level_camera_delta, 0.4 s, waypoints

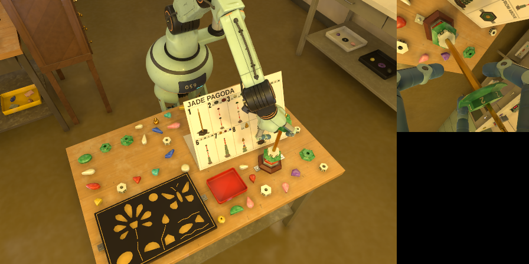R 264 793 609, 41 89 20, 79 -46 41, 59, tips 0 -37 139, 33 19 139, -33 19 139. Base. Camera 1029, -1 79 61, 100 2 0

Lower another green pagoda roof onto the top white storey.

R500554500500500500499t500499500i500500500m501499499
